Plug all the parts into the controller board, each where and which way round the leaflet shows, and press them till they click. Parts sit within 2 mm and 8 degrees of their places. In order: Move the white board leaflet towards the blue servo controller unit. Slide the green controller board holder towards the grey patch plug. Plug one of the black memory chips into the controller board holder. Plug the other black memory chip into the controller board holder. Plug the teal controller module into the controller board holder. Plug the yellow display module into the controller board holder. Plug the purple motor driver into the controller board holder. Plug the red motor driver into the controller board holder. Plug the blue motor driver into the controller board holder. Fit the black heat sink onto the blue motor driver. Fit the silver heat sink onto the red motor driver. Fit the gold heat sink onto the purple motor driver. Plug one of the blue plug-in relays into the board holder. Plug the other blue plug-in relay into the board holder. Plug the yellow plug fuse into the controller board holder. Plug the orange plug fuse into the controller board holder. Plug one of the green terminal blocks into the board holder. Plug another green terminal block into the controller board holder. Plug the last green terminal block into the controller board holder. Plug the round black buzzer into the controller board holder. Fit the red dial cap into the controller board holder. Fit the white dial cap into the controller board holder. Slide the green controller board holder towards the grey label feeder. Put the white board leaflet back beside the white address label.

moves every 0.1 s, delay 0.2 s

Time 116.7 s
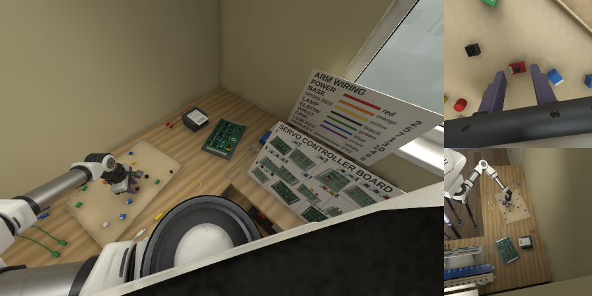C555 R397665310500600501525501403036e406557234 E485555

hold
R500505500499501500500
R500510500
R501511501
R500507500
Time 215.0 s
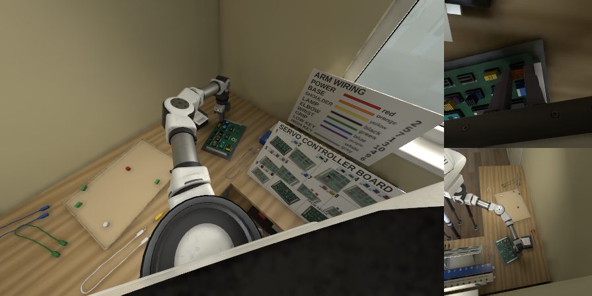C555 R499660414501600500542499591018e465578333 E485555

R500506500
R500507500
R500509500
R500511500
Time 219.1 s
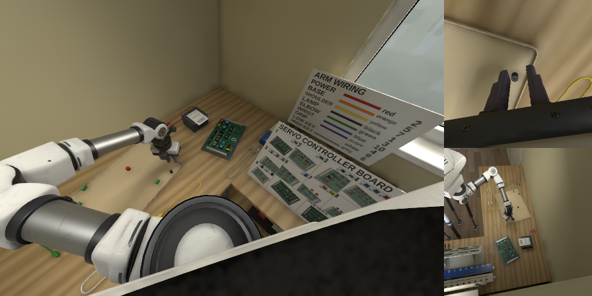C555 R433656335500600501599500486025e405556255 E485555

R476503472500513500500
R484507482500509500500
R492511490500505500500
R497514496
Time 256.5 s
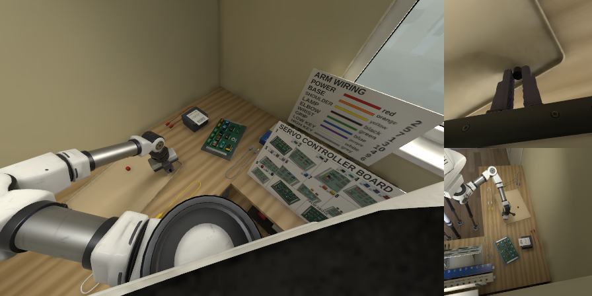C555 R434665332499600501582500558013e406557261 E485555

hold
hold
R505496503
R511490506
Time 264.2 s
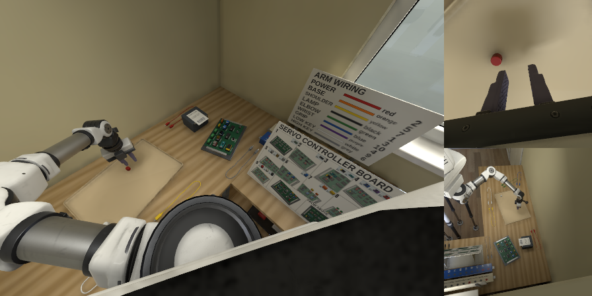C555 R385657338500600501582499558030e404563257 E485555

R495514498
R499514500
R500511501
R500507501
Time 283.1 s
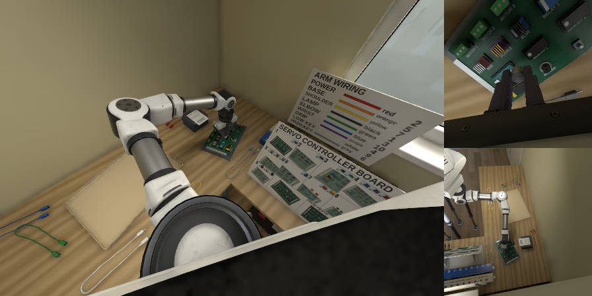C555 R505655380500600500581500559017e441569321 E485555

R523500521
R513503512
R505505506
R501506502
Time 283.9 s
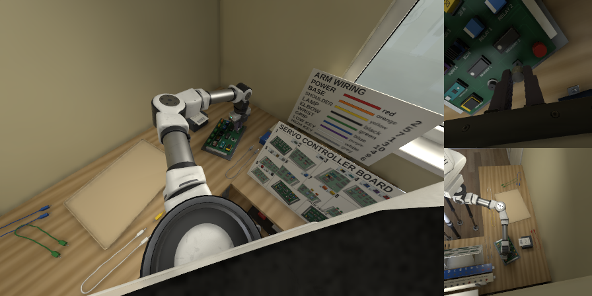C555 R521657394500600500581499559017e459574331 E485555

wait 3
R500502500
R500504500500499500500
R500506500
R500506500
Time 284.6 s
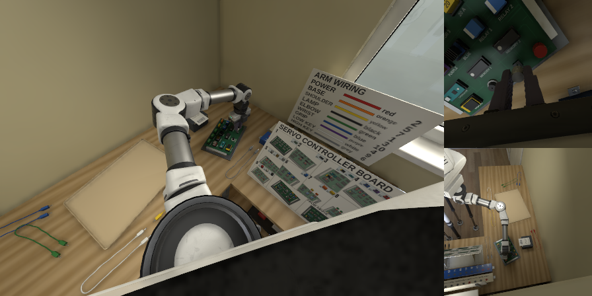C555 R521657394500600500581499559017e459574331 E485555

R500506500
R500506500
R500506500
R500506500
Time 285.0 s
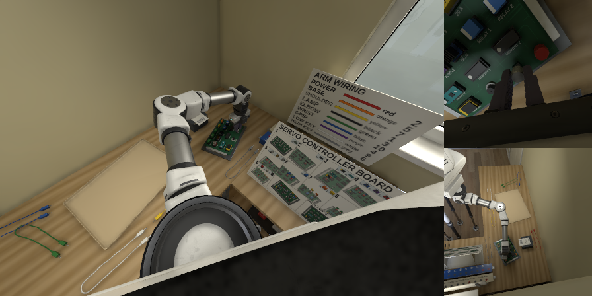C555 R521660394500600500580499560017e460576331 E485555

R500506500
R500506500
R500507500
R500509500
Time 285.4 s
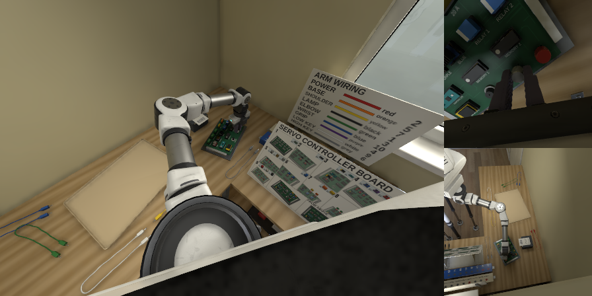C555 R521662394500600500580499560017e460577332 E485555

R500509500
hold
R500509500
hold
R500508500
R500504500
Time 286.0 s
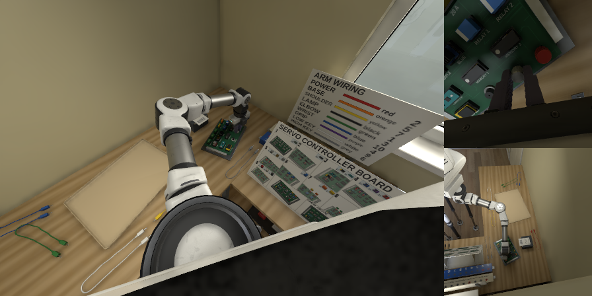C555 R521662394500600501580499560017e460577332 E485555

R500500500
R500499500
hold
hold
R500499500500500500514
R500499500500500500507
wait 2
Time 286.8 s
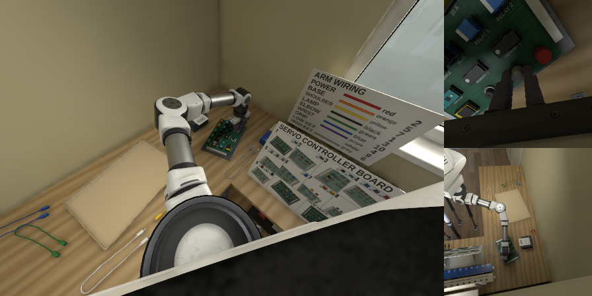C555 R521662393500600500580500560017e460577331 E485555

hold
hold
R500498500
R500493500
R497488497500503500500
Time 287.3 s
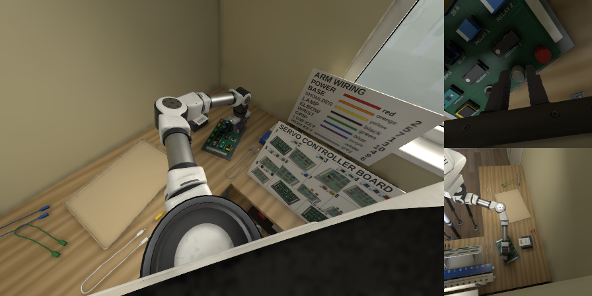C555 R521662394500600500580499560024e460577331 E485555

R492485492500507500500
R485486485500513500540
R478490476500521500540
R469496467500529500540
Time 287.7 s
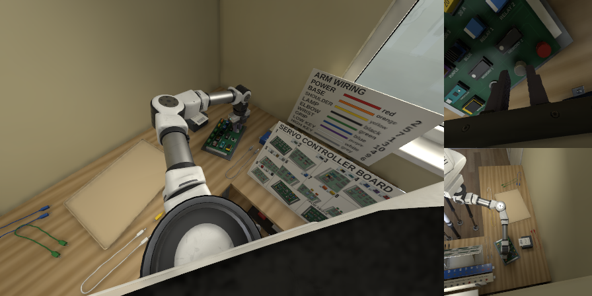C555 R519658392500600500583500556024e457574330 E485555

R461499458499535500540
R457500454499538500540
R456500453499539500532
R461500457499536500500e459494462
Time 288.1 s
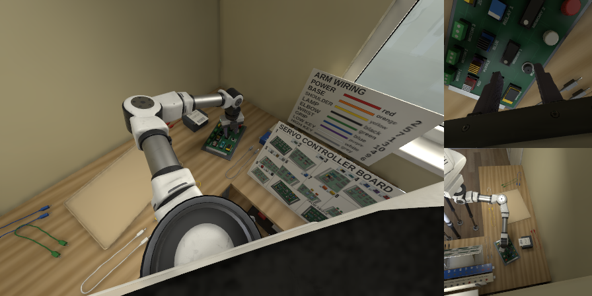C555 R505655377500600501599500515059e438568318 E485555

R467500463500531500500
R476501473499523500500
R483501482499515500500
R491500491499508500500
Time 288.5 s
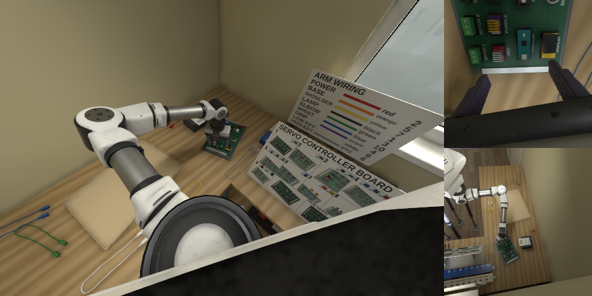C555 R492655362500600501596500472084e426566307 E485555

R496500496
hold
R500500500500500500500
hold
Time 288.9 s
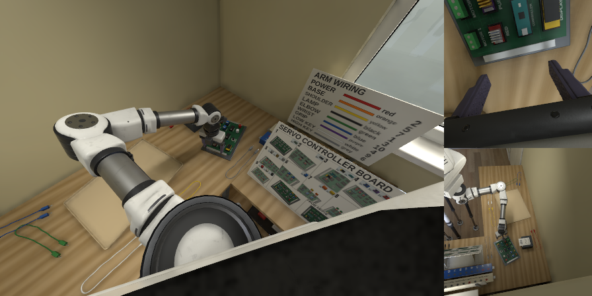C555 R487655357500600501591500458084e422565302 E485555

hold
R500505500
R500510501
R500511501
R500509500
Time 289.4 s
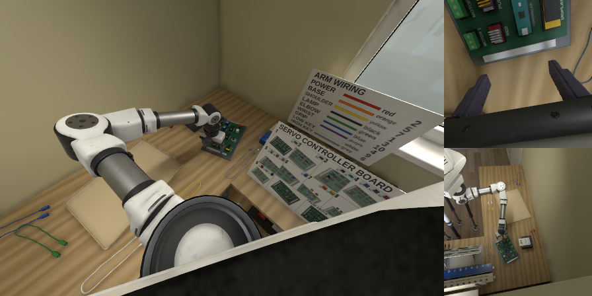C555 R487657358500600501591500458084e422566302 E485555

R500509499
R500509500
R500509500
R500508500
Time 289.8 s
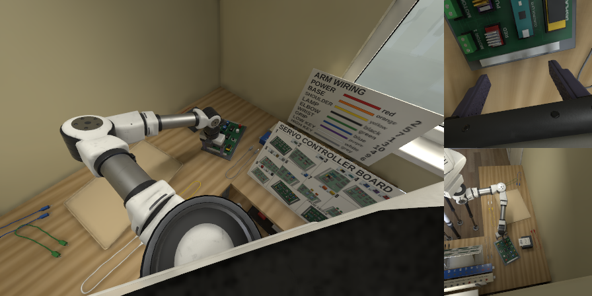C555 R487661358500600501591500458084e422569303 E485555

R500508500
R500508500
R500509500
R500509500
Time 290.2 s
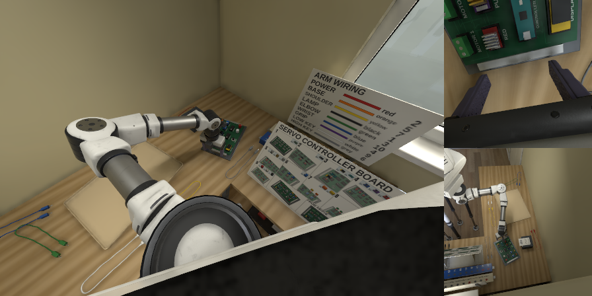C555 R487664358500600501591500458084e423570304 E485555

R500508500
R500507500
R500505500
hold
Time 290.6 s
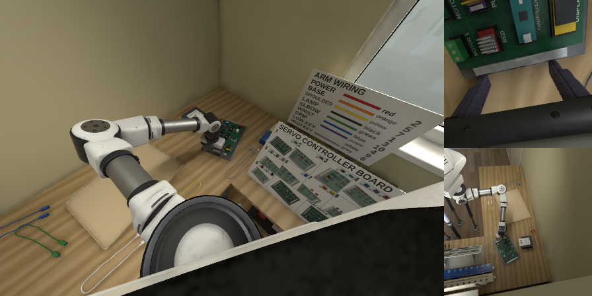C555 R487668358500600501591500458084e423572304 E485555

hold
R500500500
R500500501
R502500505
R505500510
R506500512
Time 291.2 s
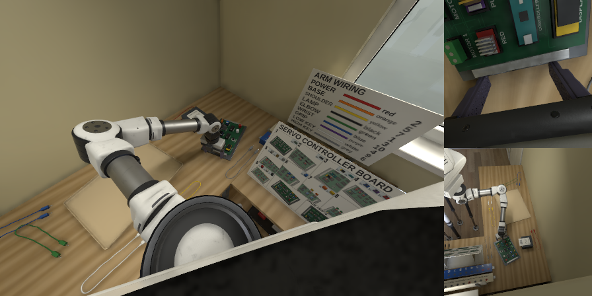C555 R487668358500600501591500458084e423573304 E485555

R508500516501500500500
R509500520
R510500523
R511499524
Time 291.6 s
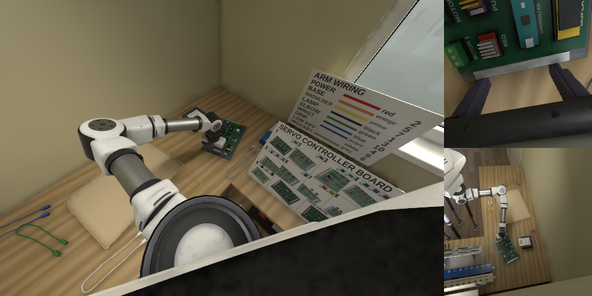C555 R488668360499600498591500458084e425574307 E485555

R510499522502500499500
R511498525
R512498526
R513498528
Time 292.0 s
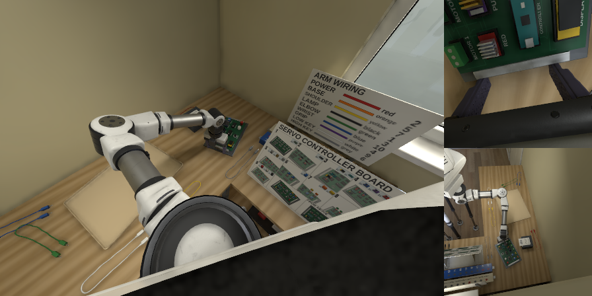C555 R490668366499600499591500458084e429575311 E485555

R513497528
R513497529502501499500
R513497528
R512497527
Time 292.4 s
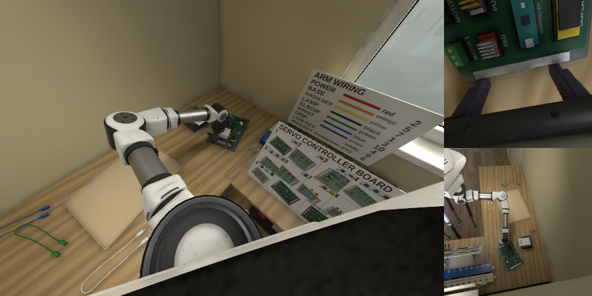C555 R495668375499600499591500458084e436577318 E485555

R512497527502501500500
R511497526502502500500
R512498526
R511498524503502499500
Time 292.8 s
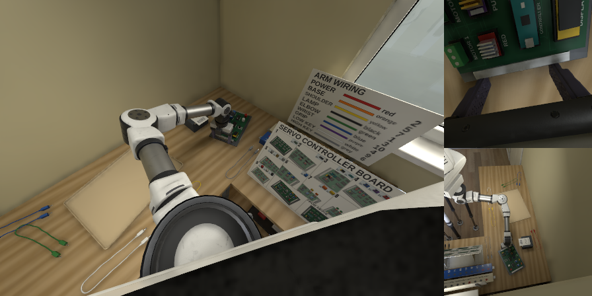C555 R498668384499600498590500456084e443578323 E485555

R511498524
R510498523502502499500
R510498524502502499500
R510498523502502499500
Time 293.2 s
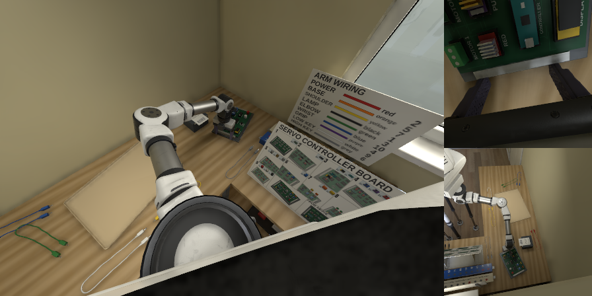C555 R501668392499600499589500455084e449580326 E485555

R510498522502502499500
R509498520502502499500
R509498520502503499500
R508498518502503500500
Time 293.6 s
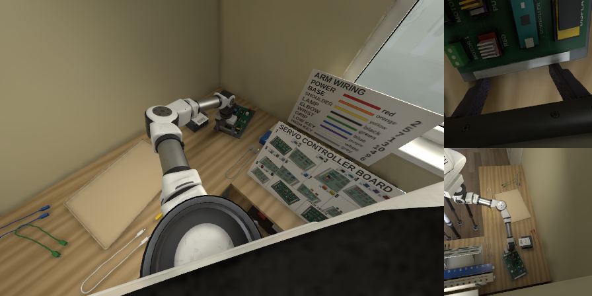C555 R504668398499600499588500453084e455582329 E485555

R508498517502503500500
R507498515
R507498514503502499500
R506498513502502499500
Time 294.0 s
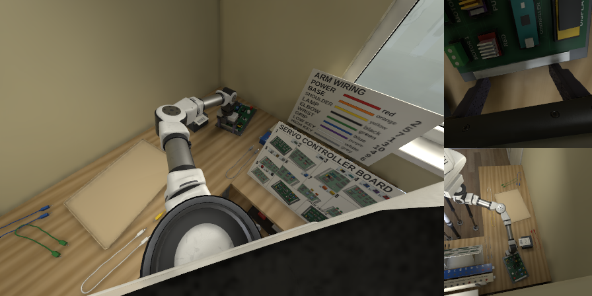C555 R505668403499600499587500450084e460583331 E485555

R506498512502503499500
R505498510
R505498508
R505498508
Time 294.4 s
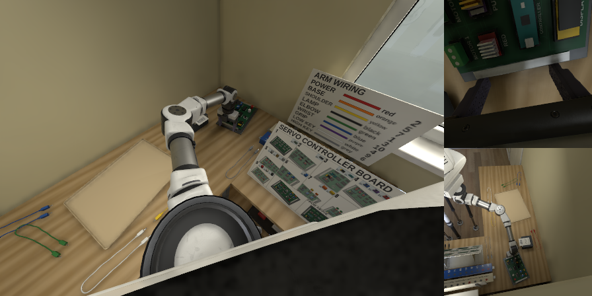C555 R506668407499600499586500449084e463584332 E485555

hold
hold
R504498506
R503498501
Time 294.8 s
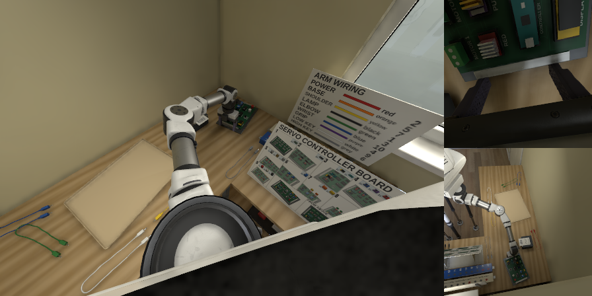C555 R506668407499600499586500448084e464584333 E485555

R501497496
R500492495
R499487497501501500500
R500484500
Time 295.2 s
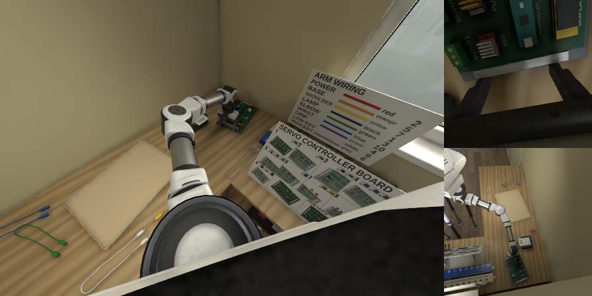C555 R506667406500600500585500448084e461583331 E485555

R500484500
R499484500
R499484500
R500484500
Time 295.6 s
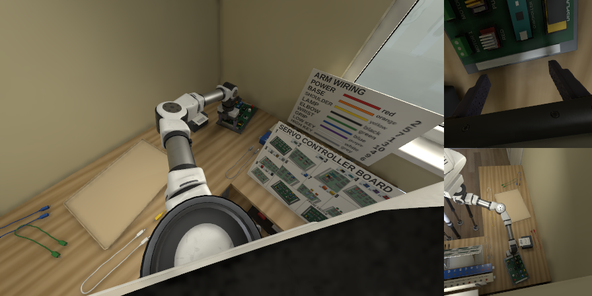C555 R506661405500600501585501447084e459579331 E485555

R501486500
R500491500
R500496500
hold
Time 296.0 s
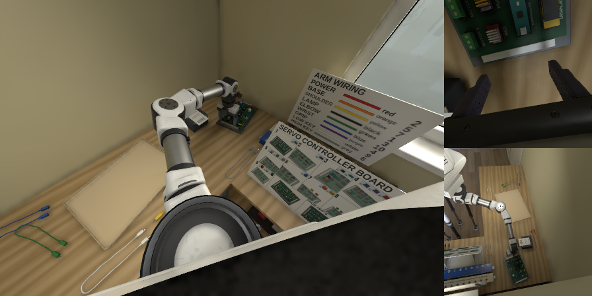C555 R506655405500600501585501447084e458576331 E485555

hold
R502500501499503500516
R505500501499507501500
R511500501498514502500
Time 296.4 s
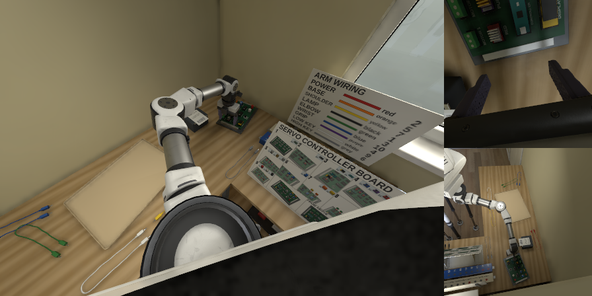C555 R506654405500600501585500447084e458576331 E485555

R516500502497521503500
R522500504496529504500
R525500505495534505500
R528500506496538507500
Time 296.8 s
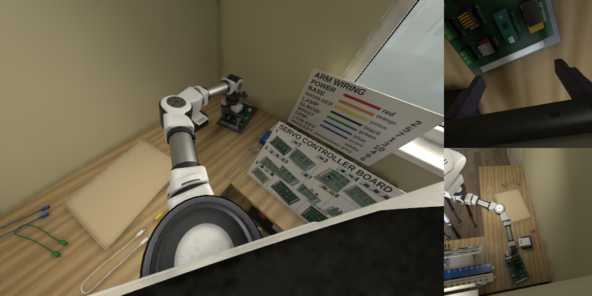C555 R513654406496600497566501425100e467577334 E485555

R529500506497540508500
R530500507498541508500
R529500508498540508500
R529500508500539508500
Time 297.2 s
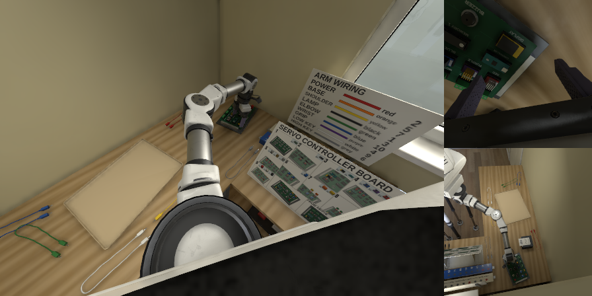C555 R524654409484599498517501401100e483577337 E485555

R528499508501538508500
R524499507502533507500
R520500506502526505500
R514504504502518503500
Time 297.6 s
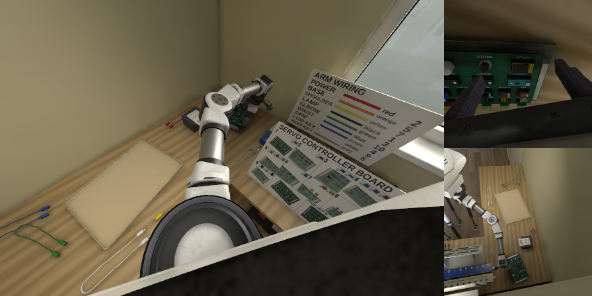C555 R535654412475596510465500406100e495577338 E485555

R508508503501511502500
R504512501500505501500
R502514501500502500500
R500513500
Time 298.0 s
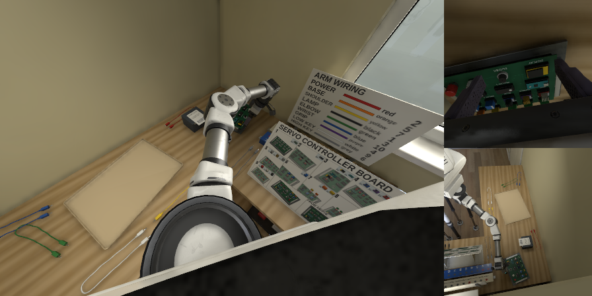C555 R539657413474595516448500414100e498578338 E485555

R500510500
hold
R500502500
hold
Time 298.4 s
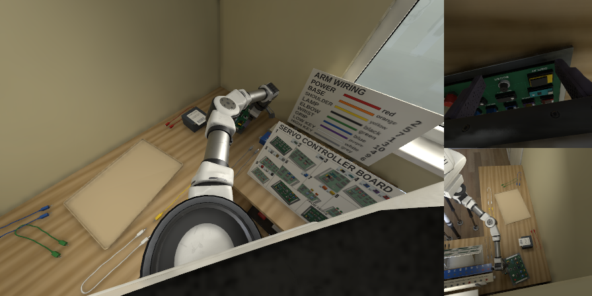C555 R540661413474595516448500415100e498580337 E485555

hold
R500504500
R500508500
R499511500
R499512501
